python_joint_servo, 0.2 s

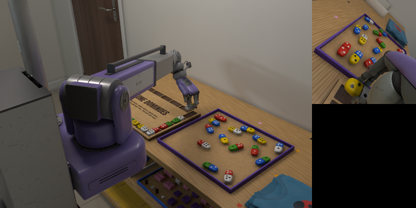R joints -33 77 208 -31 -97 124, 631 252 70, 0 0 -100, 1 -100 0, 24, tips 15 25 122, 23 64 123, 6 64 123, -8 28 64, -17 31 57. Torso joints 688. Base. Camera -310 -810 883, 50 71 -49, 80 -60 -6
arm.servo_j([-0.571, 1.341, 0.208, -0.539, -1.698, 2.164])
arm.gripper.move(0.024)
arm.move_thumb(0.015, 0.025, 0.122)
arm.move_index(0.023, 0.064, 0.123)
arm.move_middle(0.006, 0.064, 0.123)
arm.move_ring(-0.008, 0.028, 0.064)
arm.move_little(-0.017, 0.031, 0.057)
torso.move(0.688)
base.move(0.000, 0.000, 0.000)

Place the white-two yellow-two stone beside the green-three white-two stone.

arm.servo_j([-0.575, 1.327, 0.209, -0.534, -1.694, 2.181])
arm.gripper.move(0.009)
arm.move_thumb(0.016, 0.038, 0.119)
arm.move_index(0.023, 0.058, 0.122)
arm.move_middle(0.006, 0.058, 0.121)
